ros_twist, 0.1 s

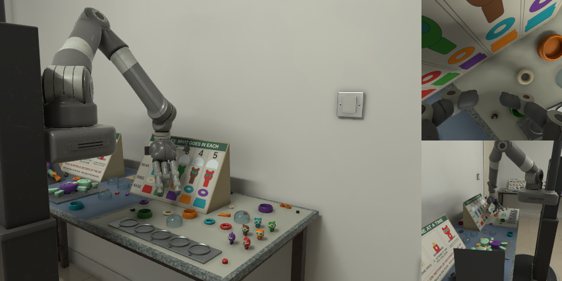R 414 28 83, 0 0 -100, -50 -86 0, 29, tips 0 -31 157, 30 125 157, 0 22 160, -30 124 157. Base. Camera -376 -929 441, 73 67 -15, 67 -74 1

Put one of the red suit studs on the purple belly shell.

twist: {linear: {x: -0.014, y: -0.229, z: -0.003}, angular: {x: 0.03, y: 0.03, z: -0.18}}
gripper: {position: 0.024}
thumb: {thumb_x: 0.000, thumb_y: 0.017, thumb_z: -0.001}
index: {index_x: 0.000, index_y: 0.000, index_z: 0.000}
middle: {middle_x: 0.000, middle_y: 0.000, middle_z: 0.000}
ring: {ring_x: 0.000, ring_y: 0.000, ring_z: 0.000}
cmd_vel: {linear: {x: 0.000, y: 0.000}, angular: {z: 0.00}}
